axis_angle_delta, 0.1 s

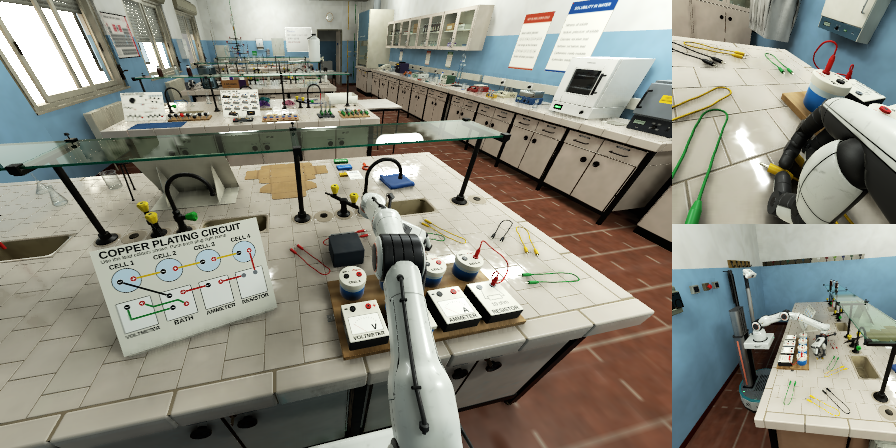R 731 -328 900, 14 -34 -93, -73 -67 14, 0, tips 25 51 154, 27 77 156, 9 64 89, -14 60 80, -31 59 73. Base. Camera 29 140 1599, 80 -15 -59, -18 -98 0

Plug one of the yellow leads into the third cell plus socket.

position: 0.0 0.0 -0.1; rotation: -0.54 0.83 -0.14 0.1; thumb: 0.1 0.7 -0.3; index: 0.1 -0.7 -0.4; ring: 0.0 0.1 0.0; little: 0.1 -0.1 0.1
base: 0.0 0.0 0.0
